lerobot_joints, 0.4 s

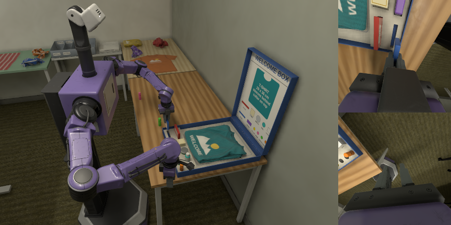R joints 54 76 115 117 46 102 13, 431 -335 202, 0 0 -100, -10 -99 0, 30. L joints 51 56 107 118 31 104 133, 408 194 134, 0 0 -100, -97 -26 0, 11. Torso joints 816. Base. Camera 428 -966 1056, 0 80 -59, 100 0 0
{"right_j1.pos": 54.1, "right_j2.pos": 76.5, "right_j3.pos": 115.3, "right_j4.pos": 117.0, "right_j5.pos": 46.2, "right_j6.pos": 102.5, "right_j7.pos": 13.2, "right_grip.pos": 32, "left_j1.pos": 50.6, "left_j2.pos": 55.6, "left_j3.pos": 107.1, "left_j4.pos": 118.3, "left_j5.pos": 30.8, "left_j6.pos": 104.1, "left_j7.pos": 132.6, "left_grip.pos": 12, "t1.pos": 816.1, "forward.pos": 0.0, "left.pos": 0.0, "turn_left.pos": 0.0}

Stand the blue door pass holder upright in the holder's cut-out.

{"right_j1.pos": 54.1, "right_j2.pos": 76.4, "right_j3.pos": 115.3, "right_j4.pos": 117.0, "right_j5.pos": 46.2, "right_j6.pos": 102.5, "right_j7.pos": 13.2, "right_grip.pos": 32, "left_j1.pos": 49.7, "left_j2.pos": 49.2, "left_j3.pos": 105.1, "left_j4.pos": 111.5, "left_j5.pos": 29.1, "left_j6.pos": 101.3, "left_j7.pos": 132.7, "left_grip.pos": 9, "t1.pos": 816.0, "forward.pos": 0.1, "left.pos": 0.0, "turn_left.pos": 0.0}
